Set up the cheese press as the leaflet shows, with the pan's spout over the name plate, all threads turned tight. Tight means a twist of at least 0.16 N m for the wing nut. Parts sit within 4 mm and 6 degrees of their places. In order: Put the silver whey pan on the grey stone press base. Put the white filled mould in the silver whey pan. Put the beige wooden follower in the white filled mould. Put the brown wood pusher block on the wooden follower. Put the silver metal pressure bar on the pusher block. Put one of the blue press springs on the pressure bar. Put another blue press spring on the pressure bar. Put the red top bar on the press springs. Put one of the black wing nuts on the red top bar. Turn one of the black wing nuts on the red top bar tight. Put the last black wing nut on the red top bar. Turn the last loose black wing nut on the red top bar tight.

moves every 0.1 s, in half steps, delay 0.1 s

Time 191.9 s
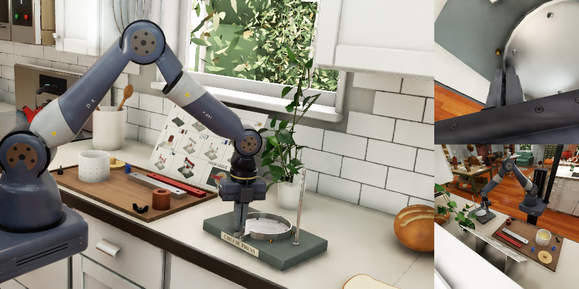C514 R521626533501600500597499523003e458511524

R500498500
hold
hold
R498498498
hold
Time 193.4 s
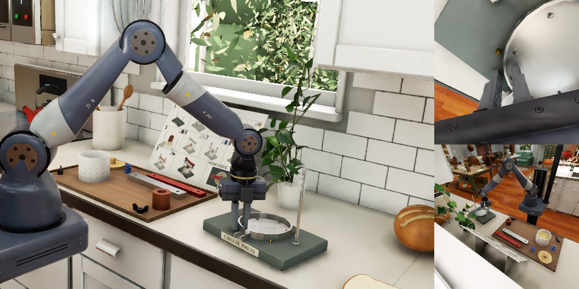C514 R521621533500600500597500523029e456509523

R449460456500500500540
R425474468500500500540
R412486493500502500540
R411492525500502500540
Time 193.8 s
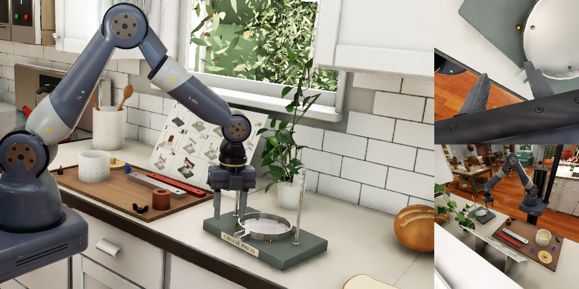C514 R506615527501600500598499522065e444499520

R414492551500500502540
R420490568500500502536
R424490572
R428492574
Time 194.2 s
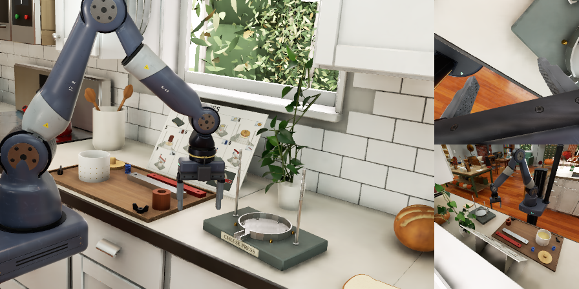C514 R488614540500600500598500522101e432494525

R432492576
R432490576
R432490578
R434490578502502500500
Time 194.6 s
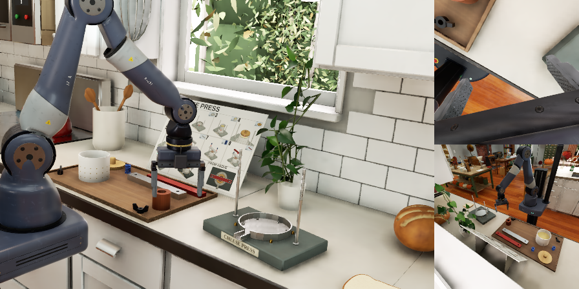C514 R475612555500600499598500522110e423491530

R432492578
R432492578
R432490578
R434490576
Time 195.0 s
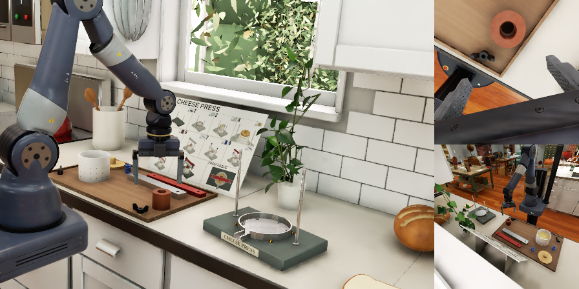C514 R458610575501600500598499521110e415490534

R434490576
R434490580502502502500
R434490580
R434492578
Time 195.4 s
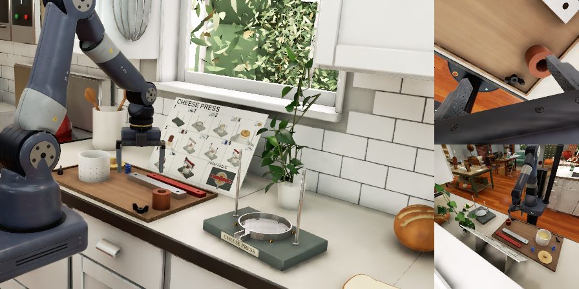C514 R445608589501600500598499520110e411490540

R434492578
R432490578
R434490578
R434492578
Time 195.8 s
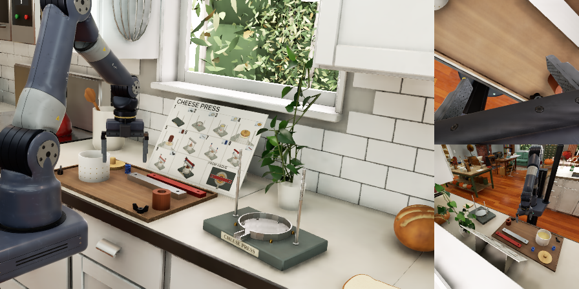C514 R428606609501600500598499520110e407492548

R434492578
R432492578500502502500
R432492578
R434496574
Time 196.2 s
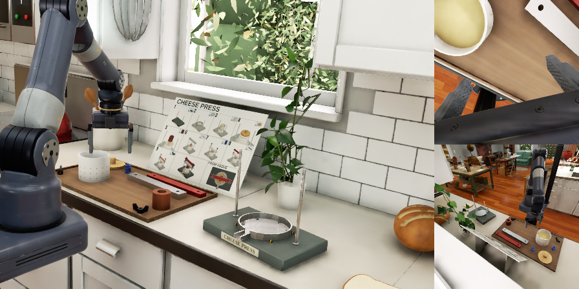C514 R413604626500600499598500519110e402497558

R436500572
R446506560
R459510545
R479508523
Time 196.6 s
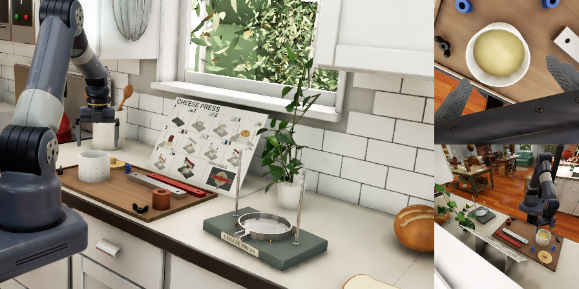C514 R402606639500600499598500519110e398503568

hold
R500498498
R500498496502500500500
R500498498
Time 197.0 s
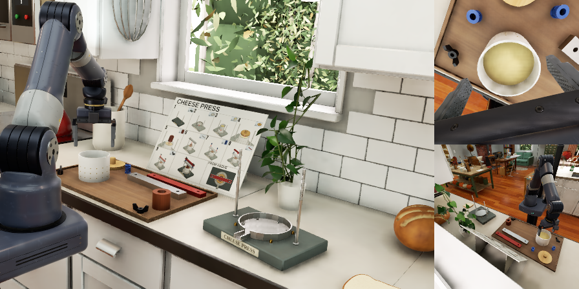C514 R400606641500600500598500519110e397503569

R502502496
R502518488
R505538480
R504554484
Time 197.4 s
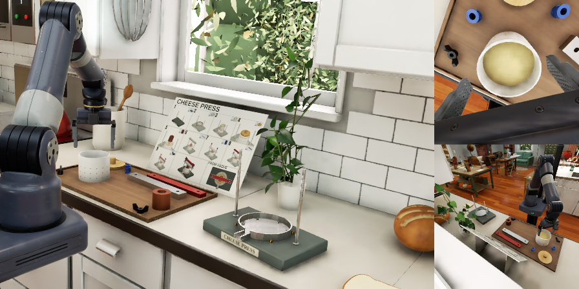C514 R401611639500600500598500519110e398504570

R502556494
R500546498
R500530496
R500514496
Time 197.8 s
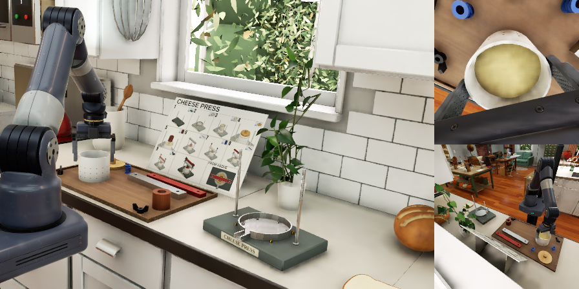C514 R401621638500600500598500519110e398507574

hold
hold
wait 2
R502498496
R504498496
